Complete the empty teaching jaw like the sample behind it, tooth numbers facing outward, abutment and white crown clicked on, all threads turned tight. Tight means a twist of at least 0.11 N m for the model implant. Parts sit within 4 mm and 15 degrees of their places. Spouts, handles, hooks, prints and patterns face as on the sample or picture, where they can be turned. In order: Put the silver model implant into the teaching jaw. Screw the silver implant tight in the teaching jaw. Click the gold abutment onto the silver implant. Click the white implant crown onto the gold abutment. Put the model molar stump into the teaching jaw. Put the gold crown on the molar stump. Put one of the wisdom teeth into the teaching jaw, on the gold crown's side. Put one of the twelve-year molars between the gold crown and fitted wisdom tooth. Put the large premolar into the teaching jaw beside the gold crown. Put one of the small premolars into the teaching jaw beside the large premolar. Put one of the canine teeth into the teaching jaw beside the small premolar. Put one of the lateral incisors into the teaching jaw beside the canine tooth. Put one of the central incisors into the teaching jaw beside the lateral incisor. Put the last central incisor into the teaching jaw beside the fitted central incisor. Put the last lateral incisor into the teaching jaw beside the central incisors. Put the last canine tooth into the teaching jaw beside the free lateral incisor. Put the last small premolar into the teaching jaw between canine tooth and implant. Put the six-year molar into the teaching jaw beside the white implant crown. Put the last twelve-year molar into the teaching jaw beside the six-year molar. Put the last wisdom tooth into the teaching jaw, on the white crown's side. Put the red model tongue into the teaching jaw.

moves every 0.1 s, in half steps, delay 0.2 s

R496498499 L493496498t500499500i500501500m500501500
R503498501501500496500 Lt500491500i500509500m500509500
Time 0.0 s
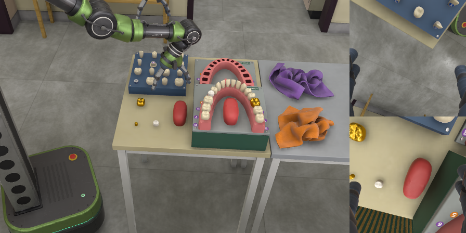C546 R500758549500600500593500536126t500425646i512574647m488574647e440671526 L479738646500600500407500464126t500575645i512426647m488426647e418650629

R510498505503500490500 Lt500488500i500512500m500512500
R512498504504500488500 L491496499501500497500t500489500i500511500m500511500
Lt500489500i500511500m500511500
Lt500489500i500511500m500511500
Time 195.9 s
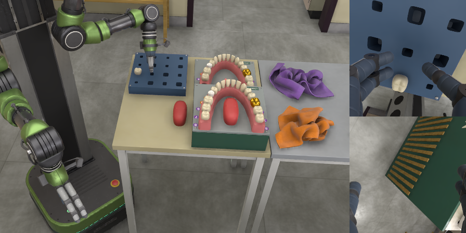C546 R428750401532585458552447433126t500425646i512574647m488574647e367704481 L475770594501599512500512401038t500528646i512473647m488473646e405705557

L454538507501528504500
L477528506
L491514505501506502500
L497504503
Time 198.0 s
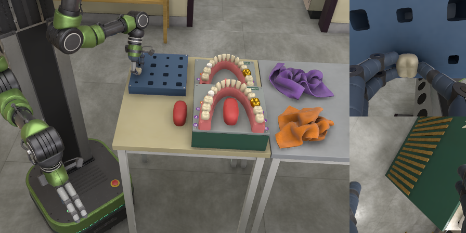C546 R428750401532585458552447433126t500425646i512574647m488574647e366704481 L462777596503599513474514404022t500520645i512480647m488482646e404702548

L504414492509490490500t500483493i500516494m500513495
L534422488504474494500m500514495
L570446482496458501500t500482493i500517494
L602470476491442505500
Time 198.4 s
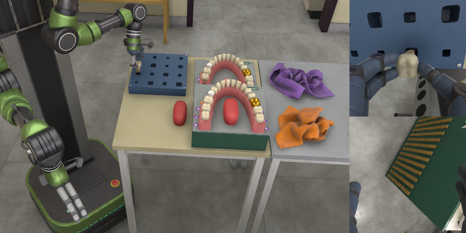C546 R428750401532585458552447433126t500425646i512574647m488574647e366704481 L463766595506598517479518404022t500520645i512480647m488482647e401700545

L621482469491432505500
L633488463494424502500
L641492456496418499500
L650492451497412499500
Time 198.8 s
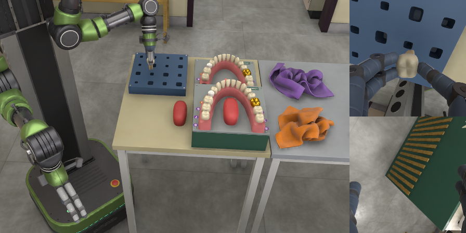C546 R428750401532585458552447433126t500425646i512574647m488574647e366704481 L481760591498599515513515402022t500520645i512480647m488482647e402704558

L656492449499408498500
L660492450499406496500
L660496450499406496500
L651502455499412496500
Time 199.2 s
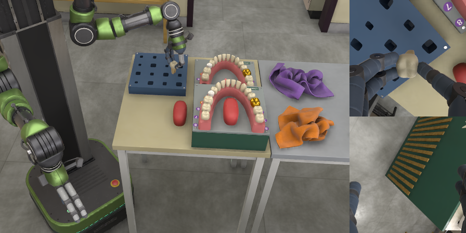C546 R428750401532585458552447433126t500425646i512574647m488574647e367704481 L507759582489599512562516423022t500520645i512480647m488482647e416709571

L636508460501422496500
L592524473501444496500
L551538487501468496500
L516534499501486497500
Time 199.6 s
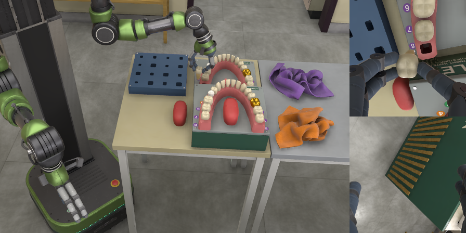C546 R428750401532585458552447433126t500425646i512574647m488574647e366704481 L533759574486599505592515463022t500520645i512480647m488482647e436711575

hold
hold
hold
hold
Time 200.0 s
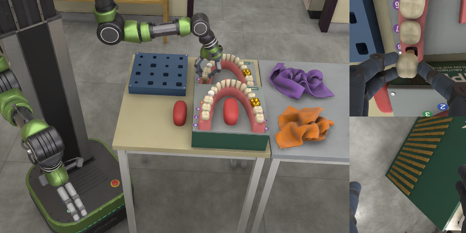C546 R428750402532585458552447433126t500425646i512574647m488574647e366704481 L537765573486599504595514473022t500520645i512480647m488482647e441710575

L497512499
L497526499498498501500
L497536499
L498538501
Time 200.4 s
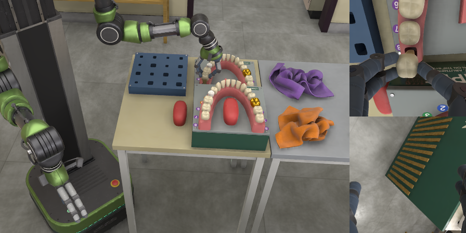C546 R428750401532585458552447433126t500425646i512574647m488574647e366704481 L537766572487599504595514473022t500520645i512480647m488482647e441710575

L498538501
L498536501
L496542501
L498542501
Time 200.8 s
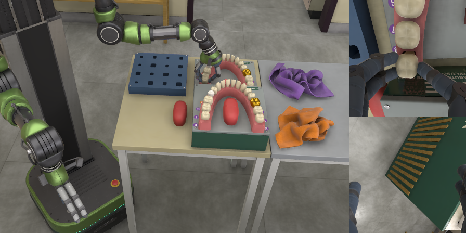C546 R428750401532585458552447433126t500425646i512574647m488574647e366704481 L537772572486599503595514473022t500520645i512480647m488482647e442710575

L496532501
hold
hold
hold
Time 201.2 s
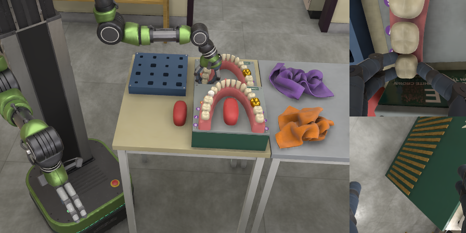C546 R427750401532585458552447433126t500425646i512574647m488574647e366704481 L537776572487599503595514473022t500519644i512479647m488481646e442710575

L496510501t500487495i500513496m500511496
L496500501t500496499i500505499m500504499
L496498501t500501500i500499500m500499500
L496494501t500502500i500498500m500498500
L496472501t500503500i500497500m500497500
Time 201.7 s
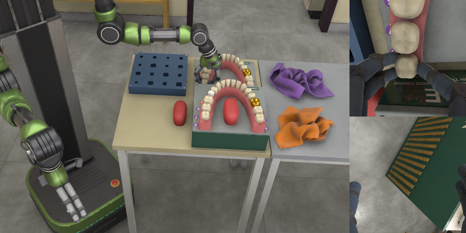C546 R428751401532585458552447433126t500425646i512574647m488574647e367704481 L537775572486599503595514473023t500520645i512479647m488481646e442710575

L496444499500502500500t500504500i500496500m500496500
L493406498499510498500t500512500i500489500m500488500
L489386491499524498500t500520501i500482500m500481500
L469402464499550496500t500526501i500476500m500475500
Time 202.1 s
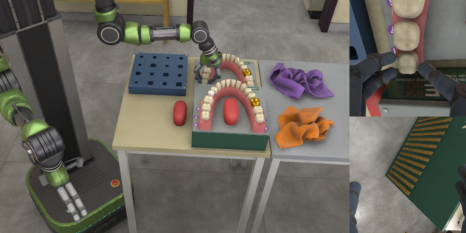C546 R428750401532585458552447433126t500425646i512574647m488574647e366704481 L537771572486599503595514473029t500523645i512476647m488478646e441710575

L446438434496576495500t500528500i500473499m500472500
L425480411494592494500t500527500i500473500m500471500
L419508405493598492500t500526499i500474499m500473499
L418528403491600492500m500482499
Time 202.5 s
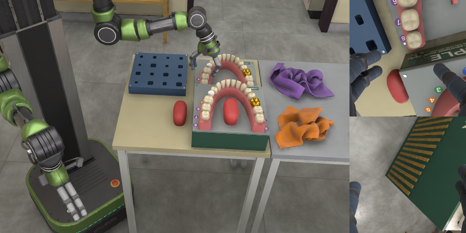C546 R428750402532585458552447433126t500425646i512574647m488574647e366704481 L533755567490599506585512449080t500549646i512452647m488453647e438711575

L420538403490600495500
L423550406489600498500t500503500
L431560416489596499500
L450570441490572501500
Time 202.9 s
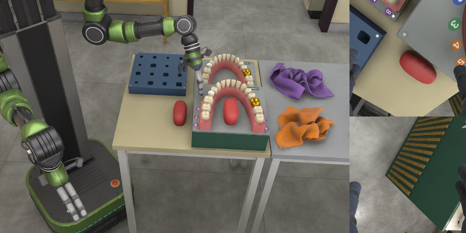C546 R428750401532585458552447433126t500425646i512574647m488574647e366704481 L519758550498600506541506409126t500574645i512426646m488426646e428711576

L473568469492544501500
L488550489
hold
hold
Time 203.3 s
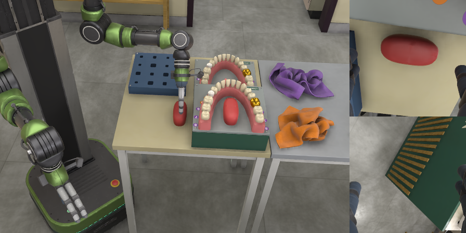C546 R428750401532585458552447433126t500425646i512574647m488574647e366704481 L510769538500600501495501400126t500575645i512426646m488426646e427711577

L498500501500500500500
hold
L498504501
L499522503
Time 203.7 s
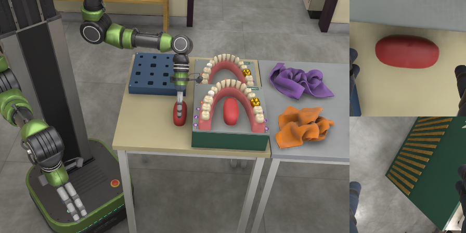C546 R428750401532585458552447433126t500425646i512574647m488574647e366704481 L509772537500600500493500400126t500575645i512426646m488426646e427711577

L499542503
L499550503
L499548503
L498542501
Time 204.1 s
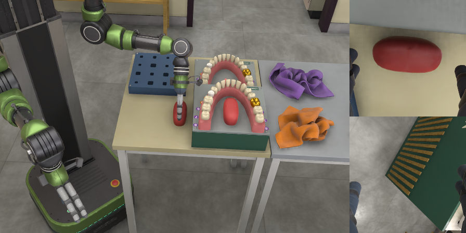C546 R428750401532585458552447433126t500425646i512574647m488574647e366704481 L509777537500600500493500400126t500575645i512426646m488426646e428711577

L498536501
L496524501
hold
hold
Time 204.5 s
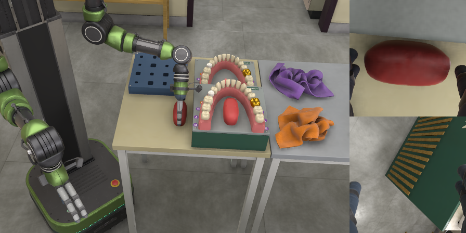C546 R428750401532585458552447433126t500425646i512574647m488574647e366704481 L509784537500600500493500400126t500575645i512426646m488426646e429711576

hold
L500500500t500496500i500505500m500505500
L500502500t500495500i500506500m500506500
Lt500495500i500505500m500505500
Lt500496500i500505500m500505500
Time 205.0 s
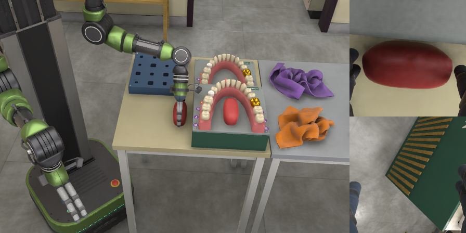C546 R428750401532585458552447433126t500425646i512574647m488574647e366704481 L509785537500600500493500400126t500573646i512429647m488429647e429711576

Lt500496500i500505500m500505500
Lt500496500i500505500m500505500
Lt500499500i500505500m500505500
Lt500495501i500504501m500503501
Lt500485503i500510502m500510502
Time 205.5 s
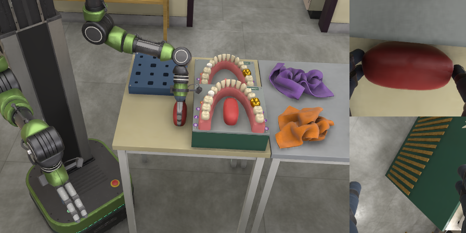C546 R428750401532585458552447433126t500425646i512574647m488574647e366704481 L509786537500600500493500400115t500568645i512436646m488436646e429711576

Lt500475504i500516503m500516503
Lt500475504i500519503m500519503
Lt500475502i500521502m500521502
Lt500476502i500522502
hold
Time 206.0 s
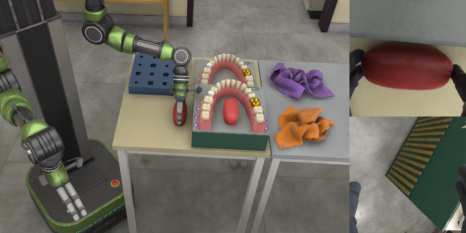C546 R428750401532585458552447433126t500425646i512574647m488574647e366704481 L509786537500600500493500400111t500565646i512436647m488436647e429711576

L499496503
L499492503
L499474503
L501452502
L503422503
L504396507
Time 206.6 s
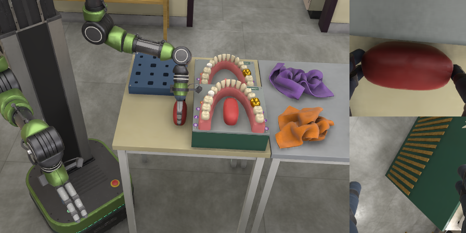C546 R428750401532585458552447433126t500425646i512574647m488574647e366704481 L509784538500600500493500400111t500565646i512437647m488436647e429711576

L517368518
L532356531
L557370557
L582400580
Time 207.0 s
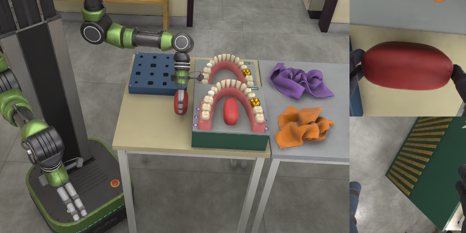C546 R428750401532585458552447433126t500425646i512574647m488574647e366704481 L511768539500600500493500400111t500565646i512437647m488436647e428711577

L604452600
L616498611
L619528614
L619542614
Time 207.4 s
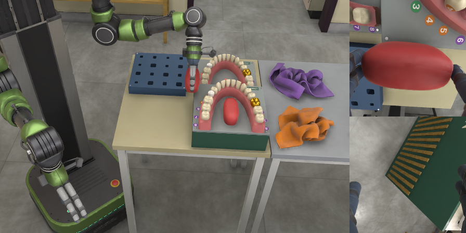C546 R428750401532585458552447433126t500425646i512574647m488574647e366704481 L524749551500600500493500400111t500565646i512437647m488437647e441710575

L615552613
L611562610
L599578597
L583590582
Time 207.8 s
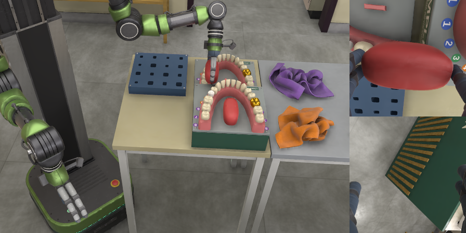C546 R428750401532585458552447433126t500425646i512574647m488574647e366704481 L545756571499600499493499400111t500565646i512437647m488437647e461706579

L554588553
L526574527
L508546510
hold
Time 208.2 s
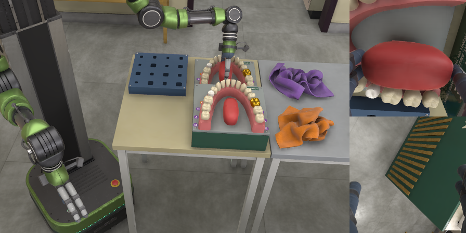C546 R428750402532585458552447433126t500425646i512574647m488574647e366704481 L561771586499600499493499400111t500565646i512437647m488437647e480698586

hold
hold
hold
L497512499500498500500
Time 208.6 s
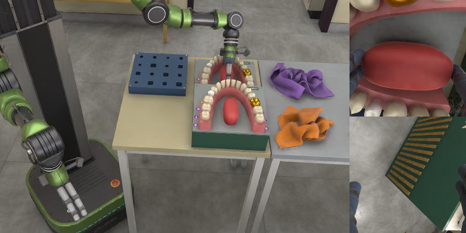C546 R428750401532585458552447433126t500425646i512574647m488574647e366704481 L562777587500600500493500400111t500565646i512437647m488437647e483696587

L495522498
L495526498
L496522499
L497516499
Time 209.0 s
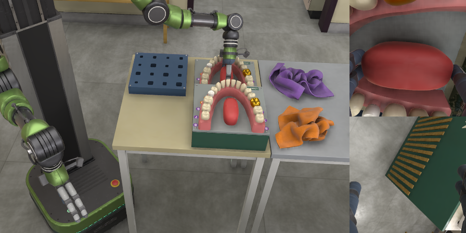C546 R428750402532585458552447433126t500425646i512574647m488574647e366704481 L562779587500600500494500400111t500565646i512437647m488437647e484695587

L497512499
hold
hold
L496502501500498500500
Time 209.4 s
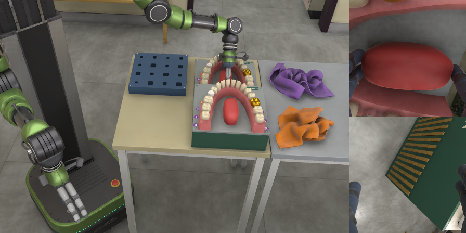C546 R428750402532585458552447433126t500425646i512574647m488574647e366704481 L562783587500600500494500400111t500565646i512437646m488436647e485694587

hold
hold
Lt500481503i500516502m500515502
L496498499t500494501i500505501m500505501
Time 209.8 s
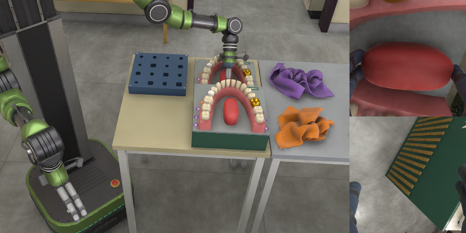C546 R428750401532585458552447433126t500425646i512574647m488574647e366704481 L562783587500600501494501400111t500565645i512437646m488437647e485694587

Lt500501500i500499500m500499500
L496494499t500502500i500498500m500498500
L494476500t500503500i500497500m500497500
L487456500499500498500t500504500i500496500m500496500
L468432498501500496500t500508500i500492500m500492500
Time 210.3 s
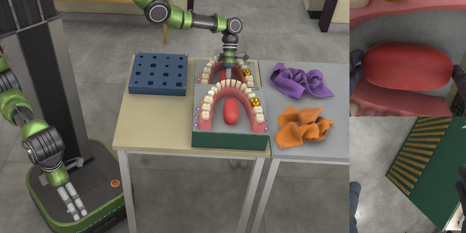C546 R428750402532585458552447433126t500425646i512574647m488574647e366704481 L562783587500600500495500400116t500567645i512435646m488435646e485694587

L444418496501500496500t500506500
L417410492501500496500
L396408491502500495500
L380414490502500495500
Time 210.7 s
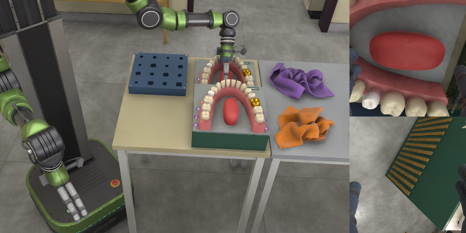C546 R428750402532585458552447433126t500425646i512574647m488574647e366704481 L558773586502600501494501400126t500575645i512426646m488426646e475701585

L374418490502500495500
L372424491501500496500
L374432490501500496500
L394450492501500496500
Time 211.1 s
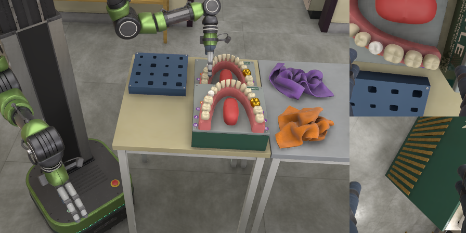C546 R428750401532585458552447433126t500425646i512574647m488574647e366704481 L539758585506600502495502400126t500575645i512425646m488426646e453709580

L418470494
L451486498
hold
hold
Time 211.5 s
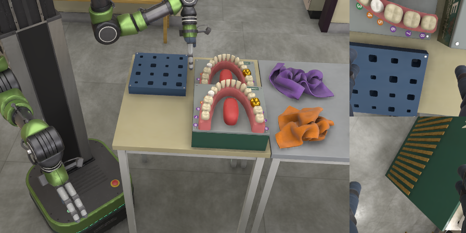C546 R428750401532585458552447433126t500425646i512574647m488574647e366704481 L520748583509600502495503400126t500575645i512425646m488426646e435711576

hold
hold
hold
hold
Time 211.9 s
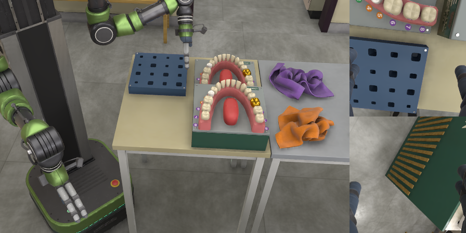C546 R428750401532585458552447433126t500425646i512574647m488574647e366704481 L517747583509600502495503400126t500575645i512425646m488426646e433711575

hold
hold
hold
hold
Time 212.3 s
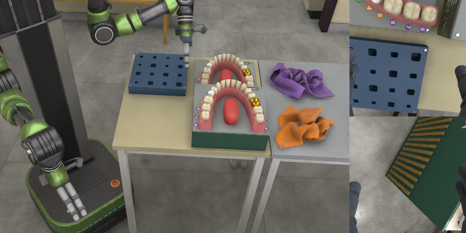C546 R428750401532585458552447433126t500425646i512574647m488574647e366704481 L517747583509600502495503400126t500575645i512425646m488426646e433711575

hold
hold
hold
hold
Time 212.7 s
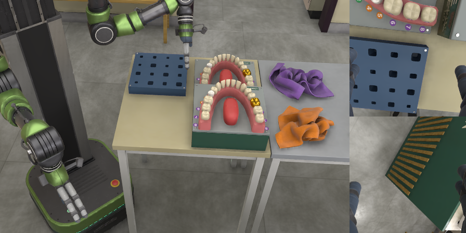C546 R428750401532585458552447433126t500425646i512574647m488574647e366704481 L517747583508600502495503400126t500575645i512425646m488426646e433711575

hold
hold
hold
hold
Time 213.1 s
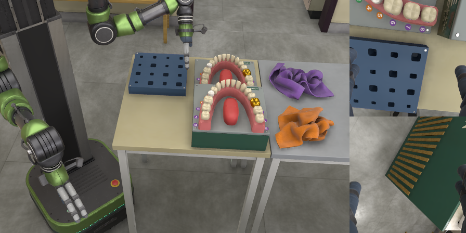C546 R428750401532585458552447433126t500425646i512574647m488574647e366704481 L517747583508600502495503400126t500575645i512425646m488426646e433711575

done
